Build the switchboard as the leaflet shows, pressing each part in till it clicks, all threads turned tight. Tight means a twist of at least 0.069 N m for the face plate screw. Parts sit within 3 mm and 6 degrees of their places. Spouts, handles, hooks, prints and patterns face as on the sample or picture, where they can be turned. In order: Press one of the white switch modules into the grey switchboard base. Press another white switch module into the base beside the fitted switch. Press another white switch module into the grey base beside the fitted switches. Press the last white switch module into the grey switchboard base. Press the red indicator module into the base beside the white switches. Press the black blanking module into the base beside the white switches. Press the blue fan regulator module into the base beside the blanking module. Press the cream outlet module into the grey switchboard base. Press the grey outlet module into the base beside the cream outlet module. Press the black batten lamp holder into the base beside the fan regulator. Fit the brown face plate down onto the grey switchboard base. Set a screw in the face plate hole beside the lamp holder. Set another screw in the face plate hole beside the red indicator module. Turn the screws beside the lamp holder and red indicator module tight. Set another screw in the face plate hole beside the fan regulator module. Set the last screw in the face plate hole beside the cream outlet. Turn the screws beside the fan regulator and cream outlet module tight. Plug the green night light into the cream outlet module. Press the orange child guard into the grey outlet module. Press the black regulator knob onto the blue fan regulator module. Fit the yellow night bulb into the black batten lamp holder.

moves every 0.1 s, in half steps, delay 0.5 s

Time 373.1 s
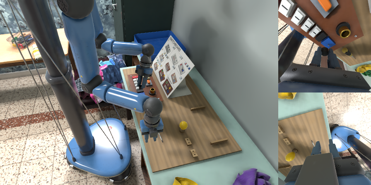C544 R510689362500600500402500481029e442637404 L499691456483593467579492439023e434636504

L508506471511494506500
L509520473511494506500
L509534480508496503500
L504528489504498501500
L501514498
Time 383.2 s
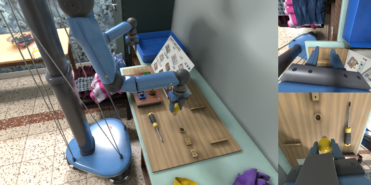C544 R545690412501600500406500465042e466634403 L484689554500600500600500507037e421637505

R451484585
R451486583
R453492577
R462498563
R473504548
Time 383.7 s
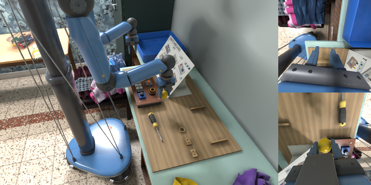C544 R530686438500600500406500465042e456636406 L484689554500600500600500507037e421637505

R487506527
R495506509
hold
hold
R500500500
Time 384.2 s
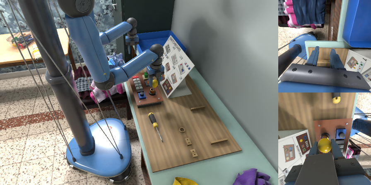C544 R519684456500600500406500465042e455636409 L484689554500600500600500507037e421637505

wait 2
R500504500
R501510503
R501514503
R500518500
R498520499
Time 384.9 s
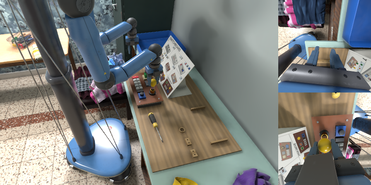C544 R518685458500600500406500465042e455636409 L484689554500600500600500507037e421637505

R500518500
R500518500
R500520500
R500520500
R500518500
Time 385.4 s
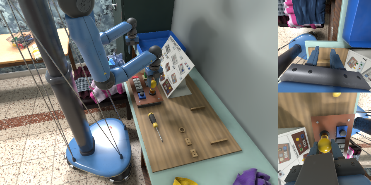C544 R518689459500600500406500465042e455636409 L484689554500600500600500507037e421637505

R501526498
R501532498
R499532497
R499530497
hold
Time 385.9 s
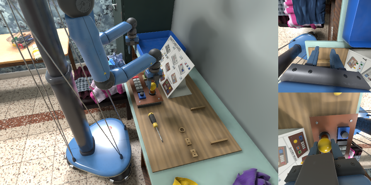C544 R518693459500600500406500465042e455636409 L483689554500600500600500507037e421637505

hold
R499514497
R499506497
R499500497
R499496497
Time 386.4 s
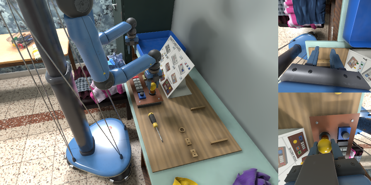C544 R518695459501600500406501465042e455636409 L483689554500600500600499507037e421637505

R499494497
hold
hold
R501496498497500501490
R501498498497500501514
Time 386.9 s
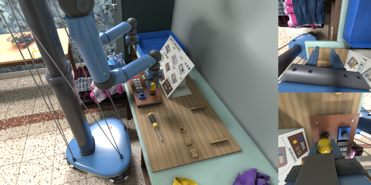C544 R518695459501600501406501465042e455636409 L484689554500600500600500507037e421637505

hold
R498500499
hold
hold
hold
R500500500
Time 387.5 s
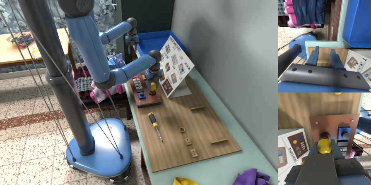C544 R518695459501600500406501465042e455636409 L484689554500600500600500507037e421637505

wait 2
R500480500
R501460498
R501446498
R501438490
R509442461
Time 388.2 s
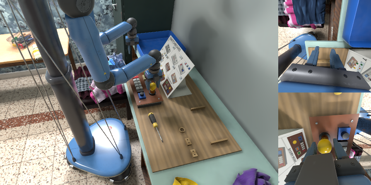C544 R518695459500600500406500465056e455636409 L484689554500600500600500507037e421637505

R517454430
R522472408
R525486399
R524496396
R524502403
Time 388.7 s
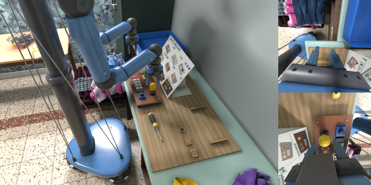C544 R518682457500600500406500465056e455636408 L484689554500600500600500507037e421637505

R520508422
R513512441
R509512467
R504508489
R501504498
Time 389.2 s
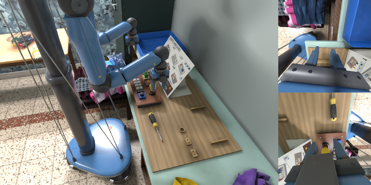C544 R524676433500600500406500465056e452637404 L484689554500600500600500507037e421637505

R500502500500500500500
R500500500
hold
hold
hold
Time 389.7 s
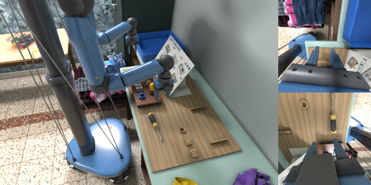C544 R527678420500600500406500465056e451637403 L484689554500600500600500507037e421637505

hold
hold
hold
hold
hold
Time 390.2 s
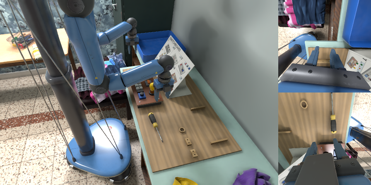C544 R527679420500600500406500465056e451637403 L484689554500600500600500507037e421637505

hold
hold
hold
hold
hold
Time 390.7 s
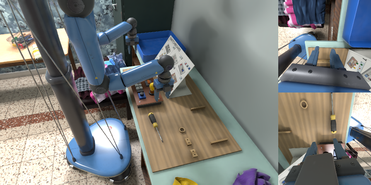C544 R527679420500600500406500465056e451637403 L484689554500600500600500507037e421637505

done
